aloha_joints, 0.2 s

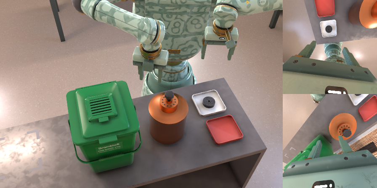R joints 123 21 -103 82 -101 109 33, 516 -93 295, -1 1 -100, 17 98 1, 56. L joints 131 40 -104 121 147 -102 108, 381 148 281, 0 -1 -100, -1 -100 1, 88. Torso joints 315. Base. Camera 1278 -61 1131, -63 -6 -77, -6 100 -2
[2.289, 0.707, -1.808, 2.116, 2.570, -1.778, 1.881, 0.80, 2.153, 0.366, -1.799, 1.434, -1.755, 1.910, 0.580, 0.50, 0.315, 0.000, 0.000, 0.000]

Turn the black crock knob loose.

[2.274, 0.732, -1.817, 2.120, 2.549, -1.781, 1.865, 0.80, 2.108, 0.278, -1.778, 1.330, -1.780, 1.910, 1.011, 0.50, 0.315, 0.000, 0.000, 0.000]
